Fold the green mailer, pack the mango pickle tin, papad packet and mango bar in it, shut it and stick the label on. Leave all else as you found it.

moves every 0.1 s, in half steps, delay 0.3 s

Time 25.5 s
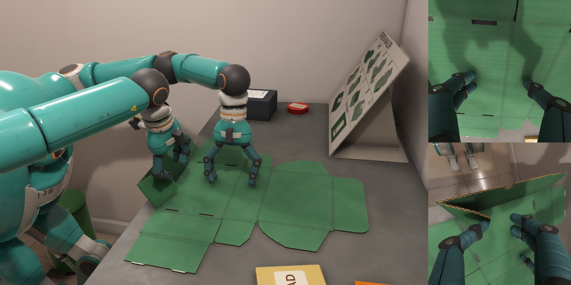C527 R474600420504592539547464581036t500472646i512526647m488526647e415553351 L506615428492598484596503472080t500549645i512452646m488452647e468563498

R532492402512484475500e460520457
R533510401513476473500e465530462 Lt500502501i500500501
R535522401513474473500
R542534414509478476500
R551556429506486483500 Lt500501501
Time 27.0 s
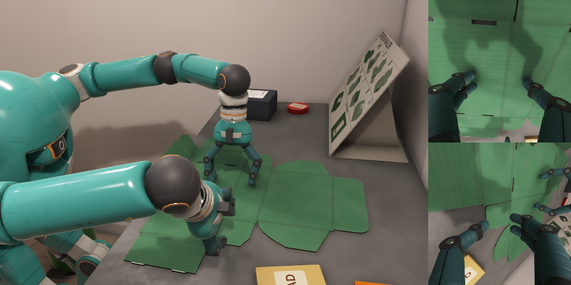C527 R500608376524578557517438577036t500473646i512526647m488526647e413570344 L506615428492598484596503472080t500549645i512452646m488452647e468563498

R504530500e496508498
R504530500e498504499
R505522503
R507512510
R507510519 Lt500501501i500501501
R510508522
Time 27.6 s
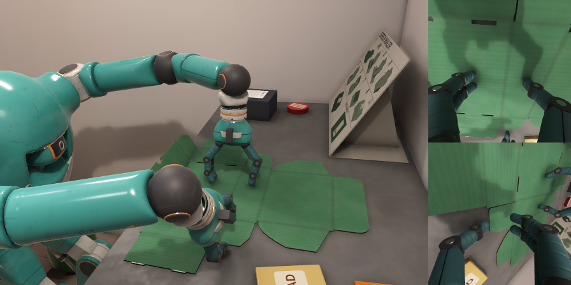C527 R501613376524578557517438577035t500474645i512526647m488526647e413571344 L506615428492598484596503472080t500549645i512452646m488452647e468563498

R510506522t500497501
R508500517t500497501
R507494514t500498501 Lt500501501
R508488512
R507482510
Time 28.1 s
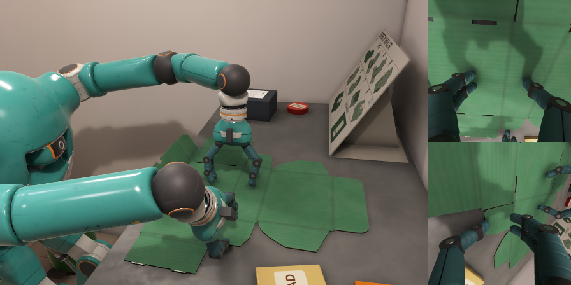C527 R501613379524579557517439577035t500474645i512526647m488526647e414571345 L506615428492598484596503472080t500549645i512452646m488452647e468563498

R508478512t500505499
R509474515t500507499
R510470522t500509499
R512470527t500510498
R514472537t500512498
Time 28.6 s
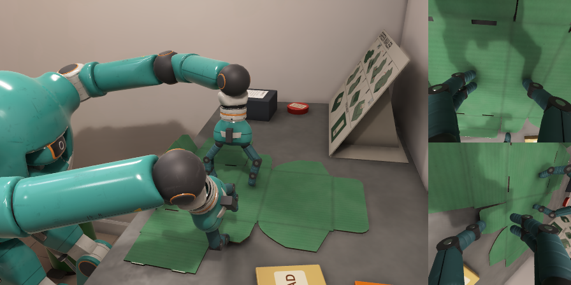C527 R502608381524579556518439577042t500467647i512526647m488526647e415568346 L506615428492598484596503472080t500549646i512452646m488452647e468563498

R517478545t500513498
R520488553t500513498
R520500558e517494521 Le502518496
R518508552t500500501
R514510546t500493503 Li500501502
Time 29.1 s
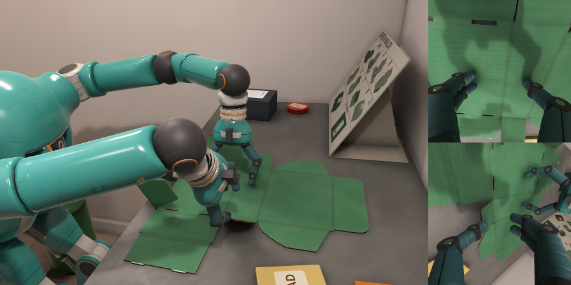C527 R503599385525579556518440578036t500473645i512526647m488526647e416565349 L506615428492598484596503472080t500549646i512452646m488452647e468563498

R516514542t500490504
R516520542t500487505
R515530540t500485505
R514538537t500483504 Li500500501
R511546529t500482504
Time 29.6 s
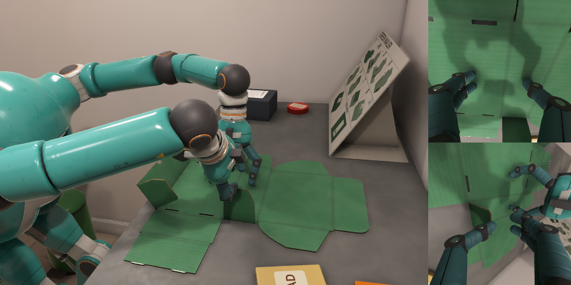C527 R507598399524578557517439577023t500486642i512526647m488526647e421564354 L506615428492598484596503472080t500549646i512452647m488452647e468564498

R512542527t500489501
R511542525
R510542520t500498500e507510510
R507528510t500501500e503504503 Lt500501500i500500501
R505520504t500500501 L500534500i500499500
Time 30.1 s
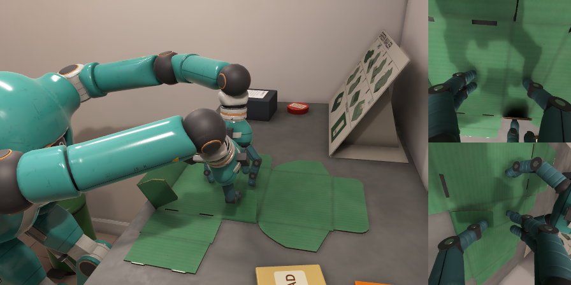C527 R510606408524578557517439577040t500469647i512526647m488526647e424568358 L506615428492598484596503472080t500549646i512452647m488452647e468564498

Rt500500501
Li500499500
R504510506t500498501
R501482498 Lt500500501
R500450491
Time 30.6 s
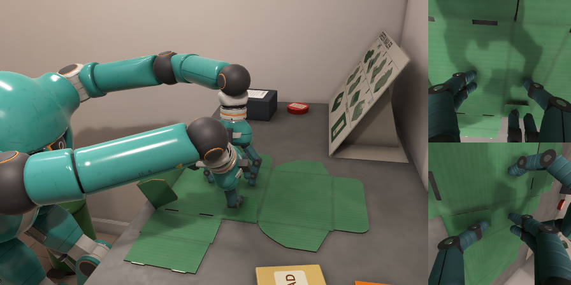C527 R511610410524579557517439577036t500472645i512526647m488526647e425569359 L506615428492598484596503472080t500550645i512452647m488452647e468564498

R497424474
R489420462t500501500
R473434448t500502500
R456454438501500503500t500502499e458474452
R440480435502500505500t500502499e446484440
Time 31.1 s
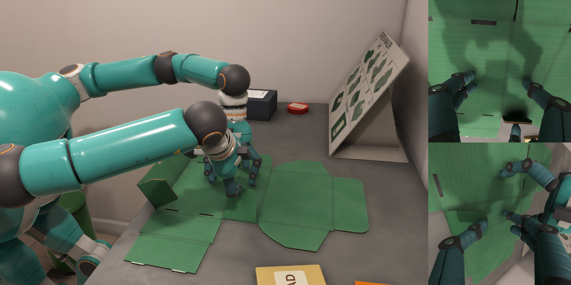C527 R510600408524578557517439577038t500471646i512526647m488526647e424565359 L506615428492598484596503472080t500549645i512451646m488452647e468564498

R428498436503500508500e435494435
R424510436e433502436
R426504437502498505500e429502443 Li500501502
R428514436501498507500e428502451
R432526433501500507500
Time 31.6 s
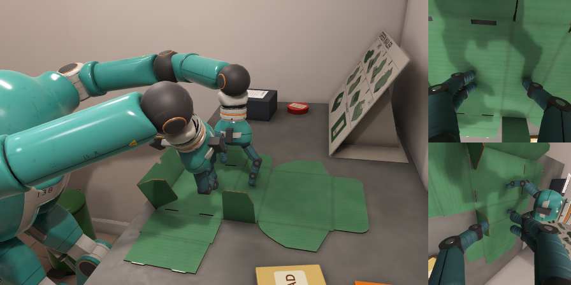C527 R493590391522579558520438576035t500473645i512526647m488526647e408559341 L506615428492598484596503472080t500549645i512451646m488452647e468563498

R443538434502500505500
R455558435 Lt500501500
R469574437 Li500501501
R481576445
R494550466501500503500
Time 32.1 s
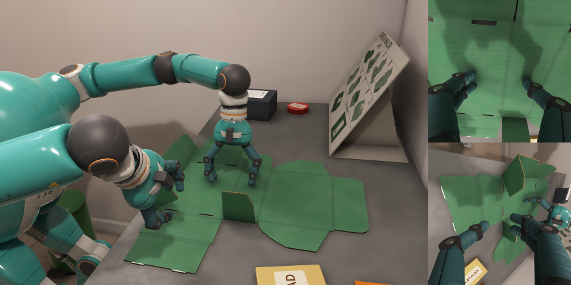C527 R474596373519579559522438576035t500473645i512526647m488526647e390562330 L506615428492598484596503472080t500549646i512452647m488452647e468564498

hold
hold
Lt500500501
hold
R503504499
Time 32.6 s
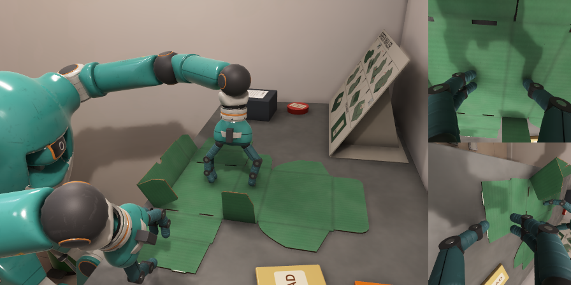C527 R470608364518579559522438575035t500473645i512526647m488526647e386566328 L506615428492598484596504472080t500549645i512452647m488452647e468564498

R503512499e500498500
R504524502e498502499
R503530503e498504499
R504528502
R505516504
R508508512
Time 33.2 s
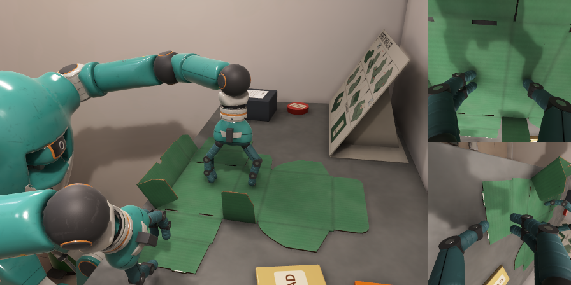C527 R470610364518579559522438575035t500473645i512526647m488526647e386566328 L506615428492598484596503472080t500549645i512452647m488452647e468563498

R510508520
R510506522t500498501 Li500500501
R509502519t500497501 Li500500501
R508498517t500499501 Li500500501
R507494514t500501501 Li500500501
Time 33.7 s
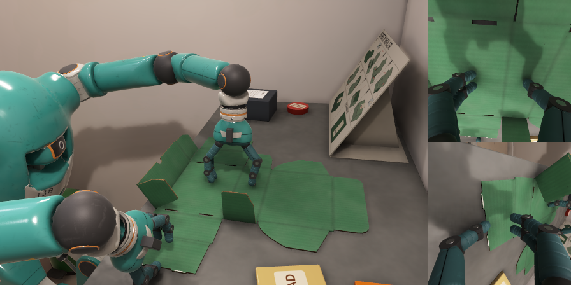C527 R471613367518579559523439576034t500475645i512526647m488526647e387567328 L506615428492598484596503472080t500549645i512452647m488452647e468563498

R506490511 Lt500499501i500500501
R506486511t500505500 Li500500501
R506484511t500508499 Li500501500
R506482511t500510499 Lt500500501i500501500
R507482514t500512498
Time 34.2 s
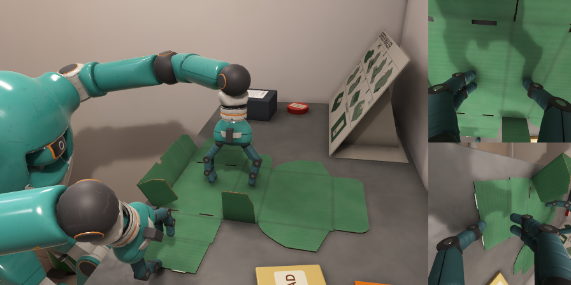C527 R471611368518579558523439576042t500467647i512526647m488526647e388566328 L506615428492598484596503472080t500549645i512452647m488452647e468563498

R508482517t500513498
R509482519t500514497
R510482522t500515497
R510486527t500515497
R511488529t500515497
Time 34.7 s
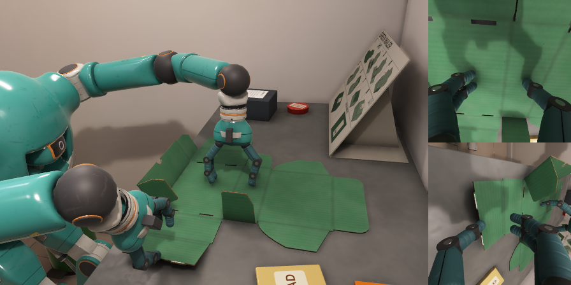C527 R472606369518580558523440576042t500467647i512526647m488526647e388565329 L506615428493598484596503472080t500548646i512451646m488452647e468563498

R512490532t500515497 Lt500501501
R513494535t500513497
R513498535
R511502525t500500501e509498504 Li500502502
Rt500495503e505496503 Lt500501500
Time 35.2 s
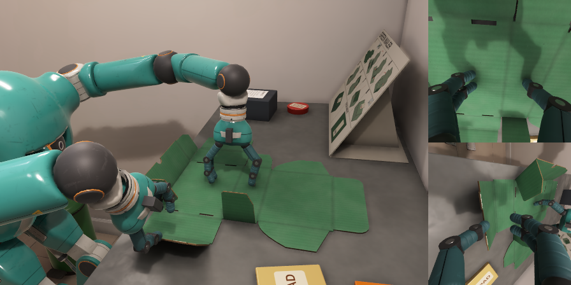C527 R472600372518580557523440576031t500477644i512526647m488526647e390563330 L506615428493598484596502472080t500549646i512451646m488452647e468563498

Rt500491504
Rt500489504
Rt500487505
Rt500486505
Rt500485504
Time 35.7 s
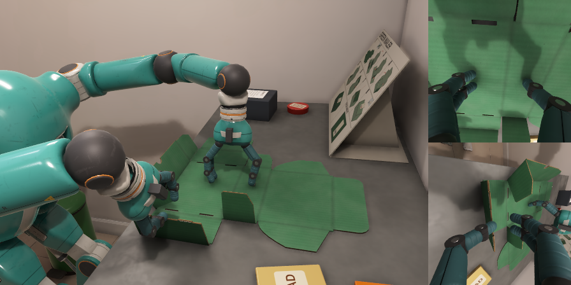C527 R474598377518579559522439576022t500486642i512526647m488526647e391562331 L506615428492598484596503472080t500549646i512452647m488452647e468563498

Rt500484504
Rt500484503
Rt500486503 Li500500501
Rt500487503 Lt500499501
hold
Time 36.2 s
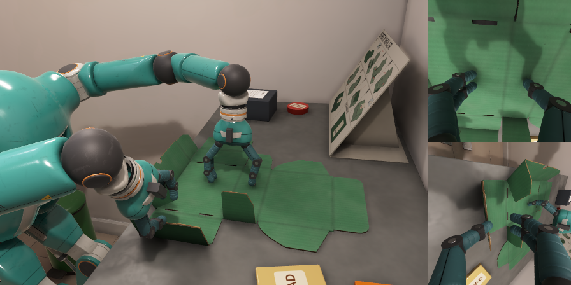C527 R474597376518579559522439576031t500478644i512526647m488526647e391562331 L506615428492598484596503472080t500550645i512453647m488452647e468563498

hold
Rt500496502
Rt500500502
Rt500505501
Rt500508500
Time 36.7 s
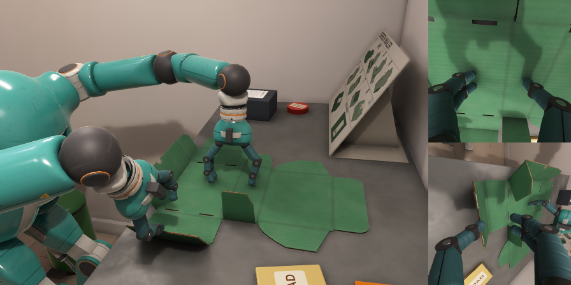C527 R473597376518580558523440576043t500465646i512526647m488526647e391561331 L506615428492598484596503472080t500550645i512452647m488452647e468563498

Rt500511499 Li500500501
Rt500513499 Lt500499501
Rt500513499
Rt500510499
hold
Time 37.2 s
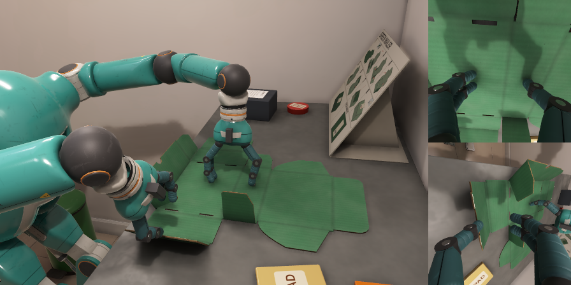C527 R473597375518580557523440577045t500464647i512526647m488526647e391561331 L506615428492598484596503472080t500549646i512452647m488452647e468563498

hold
Rt500494502 Li500500501
Rt500491503 Lt500499500
Rt500489503
R499516484t500488504
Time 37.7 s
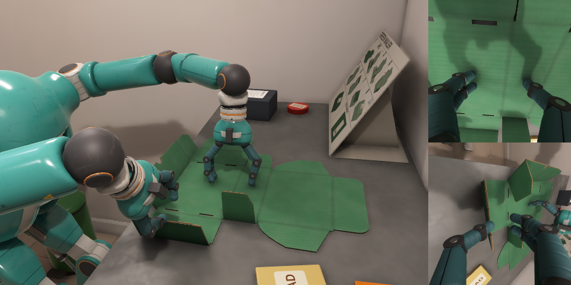C527 R474598377518579558523439576026t500483643i512526647m488526647e392562331 L506615428492598484596503472080t500549646i512452647m488452647e468563498

R491522458t500487504
R488530446t500488503
R489532448t500495501
R493542464t500502499
R498554481t500504499
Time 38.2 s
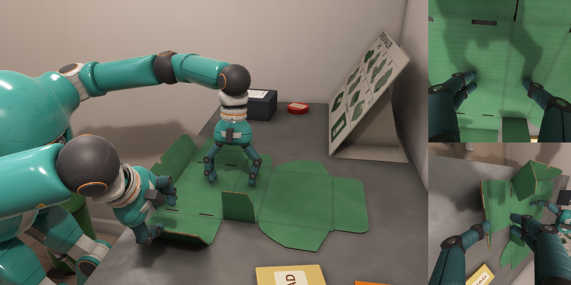C527 R472599372518579559523439576035t500474646i512526647m488526647e390562330 L506615428492598484596503472080t500549645i512452647m488452647e468563498

R505550504t500504499e498510499 Lt500499501
R511534525e505502503
R515516538
R517506545
R517488543
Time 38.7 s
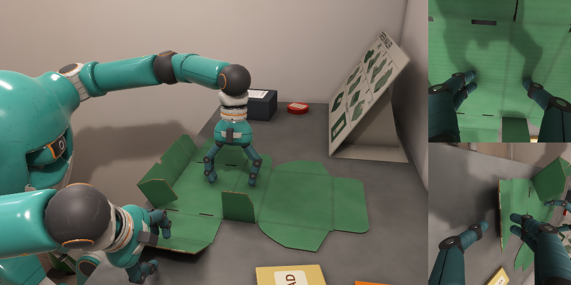C527 R470611365518579559523438575037t500472646i512526647m488526647e386566328 L506615428492598484596503472080t500549645i512452647m488452647e468563498

R515464538
R513446535
R513438535 Li500501500
R515442538t500502499
R517448545e525472518
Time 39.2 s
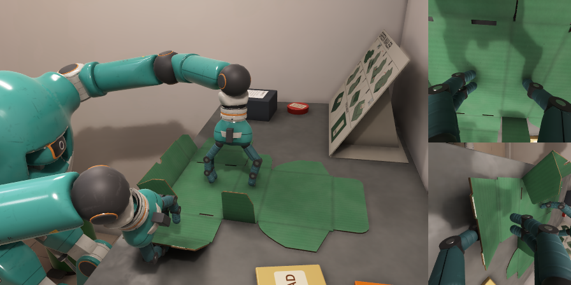C527 R474609376518579559523438576036t500473646i512526647m488526647e391566330 L506615428492598484596503472080t500549645i512452647m488452647e468563498

R520454553496500500500e529470522 Lt500500501
R521460560492500503500t500503499 Li500501501
R523472566489500504500
R524482568489500504500
R523492570489500504500
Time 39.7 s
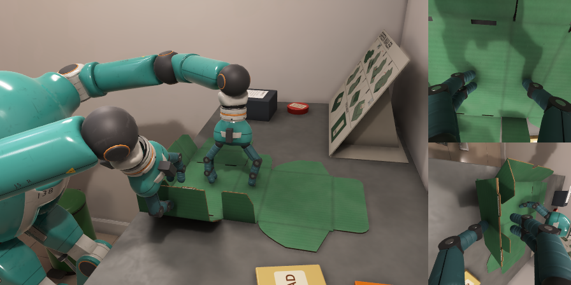C527 R477593388518580558523440576037t500472646i512526647m488526647e397559334 L506615428493598484596503472080t500549645i512451646m488452647e468563498

R523500570489500504500
R520490556492500503500t500502500e537482539 Li500502502
R514470535496500500500e523474531
R509450518493500501500e513468528 Lt500501501
R506438507489500504500e516460536
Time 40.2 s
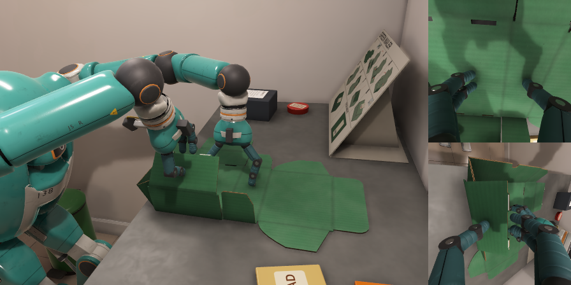C527 R482588407515586549525449582035t500474645i512526647m488526647e410555345 L506615428493598484596503472080t500548646i512451646m488452647e468563498

R505452503491500505500e511468529 Li500502501
R504480500t500499500
hold
hold
Rt500498501i500501500m500501500 L500486500t500499500i500502501m500501500
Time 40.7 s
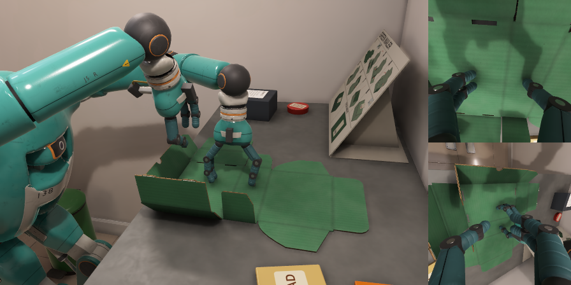C527 R484575412513590543525456586034t500475645i512526647m488526647e415546354 L506615428492598484596503472080t500549646i512452647m488452647e468563498

Rt500489500i500510500m500509500 L500440500t500490500i500510500m500510500
Rt500481500i500518500m500518500 L501398498t500488500i500510500m500512500
R497498501499496497500t500479500i500521500m500520500 L495388502499498502500i500510499m500512500
R500504504493474492500m500515500 L488402512500480509500t500491500i500512500m500512500e483446490
R504512511485448489500 L483422523500460515500t500489500i500512500m500512500e493458515
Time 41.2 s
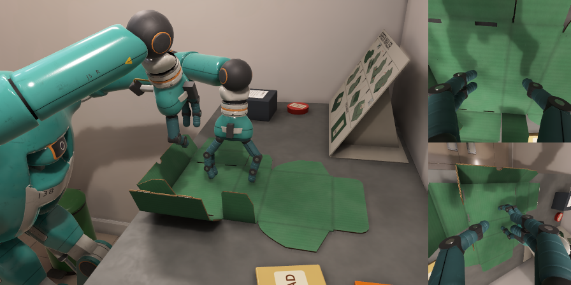C527 R485576412512590542526456586044t500469646i512530647m488530647e415546354 L506607428490598485596505471070t500544646i512457647m488456647e466558495

R507514514484438488500 L479454536500446520500t500494498i500504499m500504499e508482550
R506514516483436485500 L474484543500436524500t500480494i500515496m500515496e515496573
R504514515483436485500 L471502544499432526500t500498500i500502500m500501500e516506585
R502516514483436485500 L471508544499432526500t500489497i500510498m500509498e509506590
R505516513483436485500 L471510544499432526500t500504502i500497501m500497501
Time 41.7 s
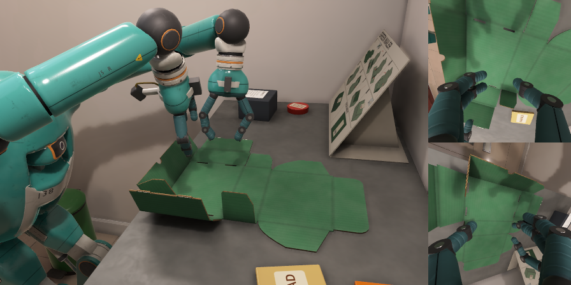C527 R485577413506592538494463593079t500451646i512548647m488547647e419546359 L502586432485597481599514497043t500531646i512471647m488471647e465550499

R504518515483436485500 L471510544499432526500t500503502i500498501m500498501
R502522514484436486500 L470510541499432526500t500505502
R502528514484436486500e511504518 L470510541499432526500e487504584
R502538514483436485500 L469508543499432526500e478494587
R502546514484440486500 L470510546500432529500
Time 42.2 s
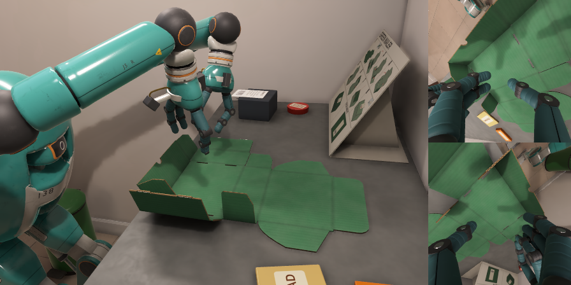C527 R486581417500597524437482575080t500451646i512548647m488548647e425547367 L494588444479593469575536555031t500524644i512476646m488476646e467551523

R500560509489458490500 L469510543498432528500
R501568503494478495500 L470510541499432526500
R500574500499490497500 L469508543499432526500
R500574500e502532486 L469508543499432526500e455488569
R500572500500500500500e502528490 L469512543501432527500
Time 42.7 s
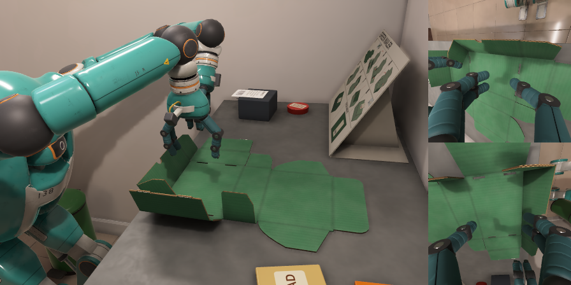C527 R486593420502599511405499532080t500451646i512548647m488548647e428551370 L486590455481587455517548586035t500526645i512475647m488474646e461551546

R500566500 L470516541501434527500
R500552500 L475536539500438524500
R502534501 L480554533500446520500
R500530500 L491568520500466513500
R500534500 L504570506499486506500
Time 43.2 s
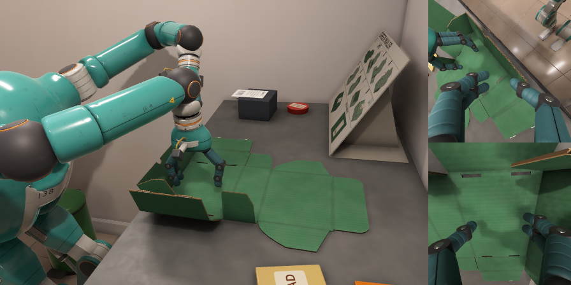C527 R486612420503599510404500528080t500451646i512548647m488548647e428560367 L477593467492584446451544575035t500526645i512475647m488474646e448550565

R501536498i500500501 L509548500
L504518500
Ri500500502
Ri500500503
hold
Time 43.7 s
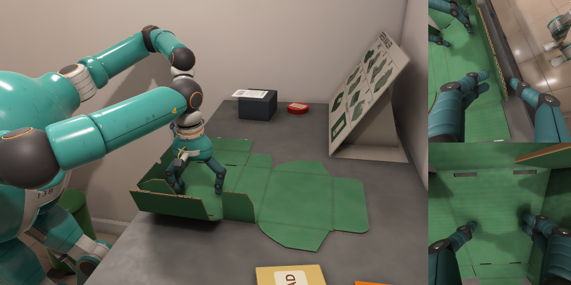C527 R486616420502599510404499528080t500451645i512548645m488548647e429563367 L475609471499583445428538558035t500526645i512475647m488474646e444554571

hold
L505502498
Ri500500504 L508502497
hold
hold
hold
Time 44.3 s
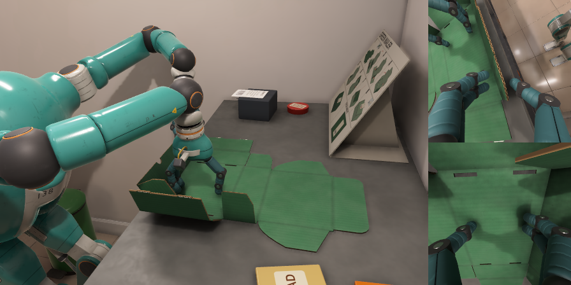C527 R486616420502599510404499528080t500451645i512548645m488548647e429563367 L476609471499583445428538559035t500526645i512475647m488474646e444554571

L515502500
L530500501501502498500
Ri500501503 L539492496502508496500e515492483
L543484489503514495500
L546484482504520491500
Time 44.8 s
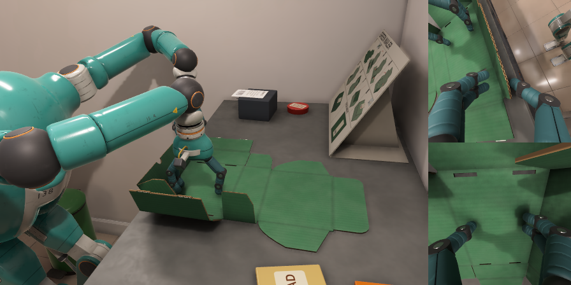C527 R486616420501599510404498528080t500451645i512547646m488548647e429563367 L478609471499583445429538559035t500526645i512475647m488474646e445555571

L546492477505524489500
Ri500502503 L546498473506526487500
Rt500501500 L543504469506526487500t500499500
L533506462504528486500
L523504460504532486500
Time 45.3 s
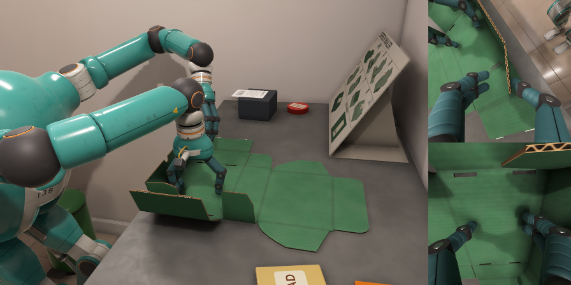C527 R486616420501599510404498528080t500451646i512547647m488548647e429563367 L489605467496585448443541571036t500527645i512475647m488474646e452554563

L514504456504532486500
Ri500502502 L508504455504532486500t500498500e524496449
L499504453505530489500
L494502451504528491500
L487500452504524495500
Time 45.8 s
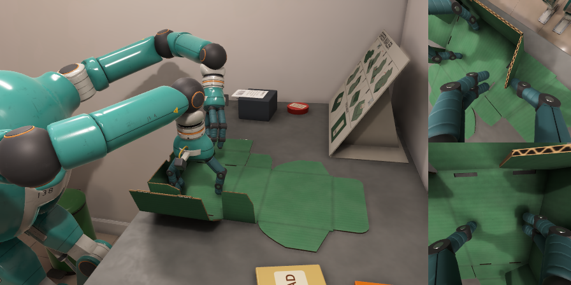C527 R486616420500599510404497528080t500451645i512548647m488548647e429563367 L495606457493588453471543585036t500527646i512475647m488474646e460556550

L478496457507520499500
L469496462507518499500
Ri500503502 L465496466506516501500
L460498473506516501500
L456498480505516503500e500486480
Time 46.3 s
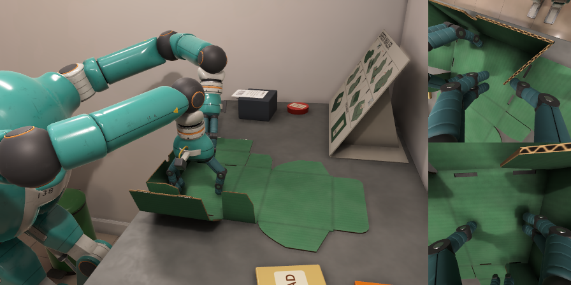C527 R486616420500599510404498528080t500451645i512548647m488548647e429563367 L490606445487591460495540592035t500526646i512475647m488474646e465555537

L455500488504514502500
L457502493501512503500
L474504499
hold
Rt500500501
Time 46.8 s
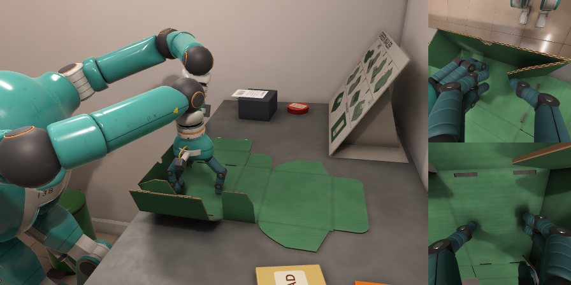C527 R486616420501599510404498528080t500451645i512548647m488548647e429563367 L477605440481592467509535593034t500526646i512475647m488474646e466552531

L503502499t500501500
hold
hold
R500536500t500499500 L501504498
Lt500501500
Ri500503502
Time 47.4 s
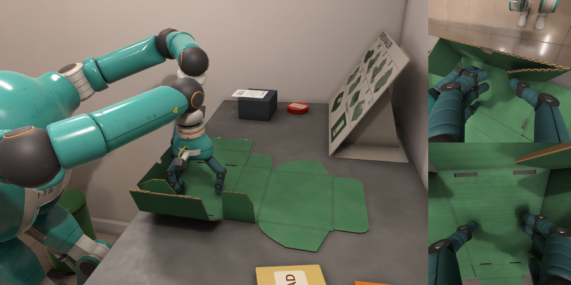C527 R486616420501599510404498528079t500451646i512548647m488548647e429563367 L475605440480592467509536593034t500526646i512475647m488474646e466552531

Rt500499499i500503501
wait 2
L521484503500496500500
L541462506498490499500
L552448511496486498500
Rt500499501i500503503 L555444519495484497500
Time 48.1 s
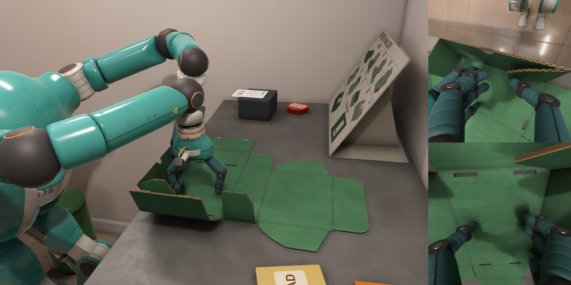C527 R486616420501599510404498528080t500451645i512548646m488548647e429563367 L475605440480592467509535593035t500527645i512475647m488474646e466553531

L564448534491488496500e488484525
L571458551484496492500
L575480561478510490500
L577502567474522486500
Ri500504503 L580518566474526484500
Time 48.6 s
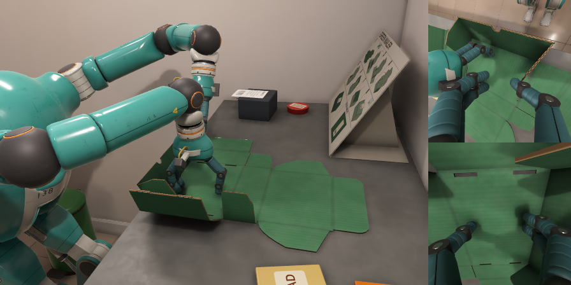C527 R486616420501599510404498528080t500451645i512548646m488548647e429563367 L489592445486591461500540592035t500527645i512475647m488474646e464549534

L583528558477524483500e500536524
L580544541482520487500
L578562523488514492500
L572576507495506496500
L563574496
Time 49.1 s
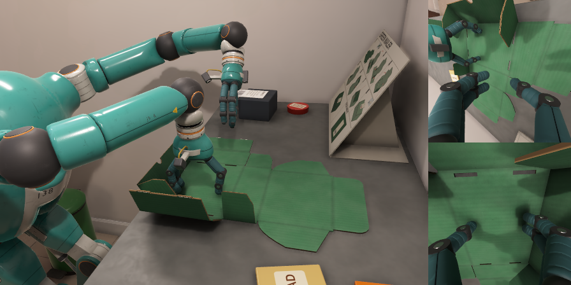C527 R486616420501599510404498528080t500451646i512548646m488548647e429563367 L510592461489581443521558579035t500527645i512475647m488474646e463557545

L537548495
hold
Rt500499500i500504502 L504504500
hold
hold
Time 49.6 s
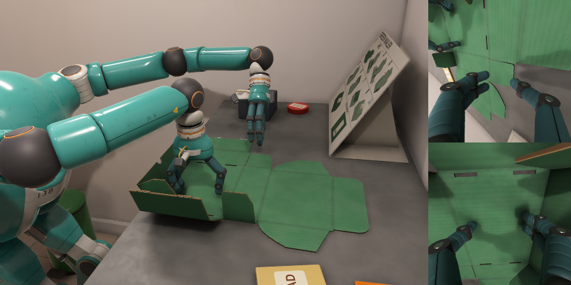C527 R486616420501599510404498528080t500451646i512548647m488548647e429563367 L526608464488578439528562574035t500527645i512475647m488474646e468568535

L502516496
L503530497
L503532497
Ri500505502 L502522496
L499512488e502494496
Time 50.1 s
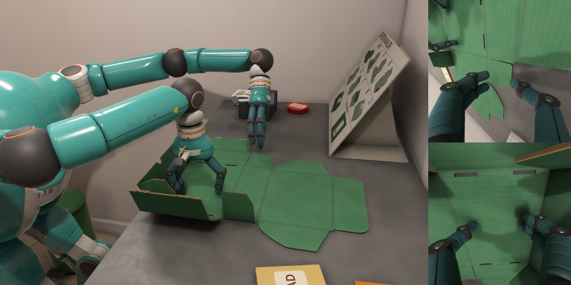C527 R486616420501599510404498528080t500451646i512548647m488548647e429563367 L526610463489579439528561574035t500527645i512475647m488474646e468569535

L496510480e500494496
L495508478
L497506479t500504501
L499498484t500504502
L498492486t500503502
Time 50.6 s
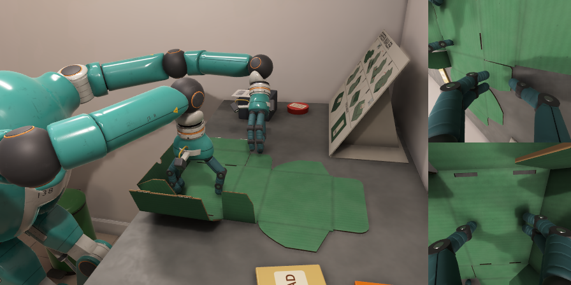C527 R486616420501599510404498528080t500451646i512548647m488548647e429563367 L526613461489579439528561574032t500524644i512475647m488474646e468569535

L499488488
Ri500505501 L501482489
L500476487t500496499
L499472484t500494499
Rt500499500 L497470479t500493498
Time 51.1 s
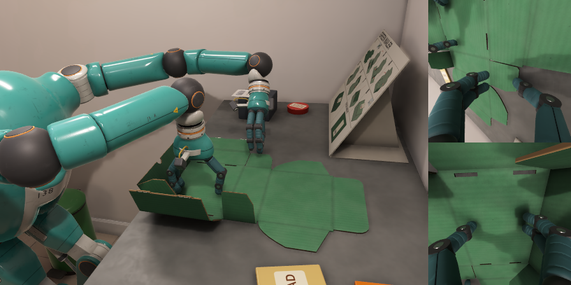C527 R486616420501599510404498528080t500451646i512548647m488548647e429563367 L525610459489579440528561575040t500532647i512475647m488474646e468569534

Ri500505502 L494468471t500491498
L491472463t500490498
L488476455t500488498
L487486448t500488498
L486496440t500489499
